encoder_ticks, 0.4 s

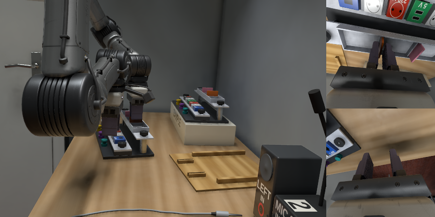R joints -7 23 -63 127 4 -103 85, 146 -60 125, 0 0 -100, -33 -95 0, 39. L joints 39 44 -94 118 37 -76 -100, 277 165 104, 0 0 -100, 5 100 0, 13. Torso joints 551. Camera -14 -864 362, 35 91 -21, 94 -34 6
1973,2308,1333,3489,2098,871,3017,39,2492,2545,975,3396,2472,1186,912,13,551

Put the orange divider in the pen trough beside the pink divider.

1971,2310,1333,3490,2099,878,3017,94,2550,2623,1021,3460,2560,1160,906,13,551
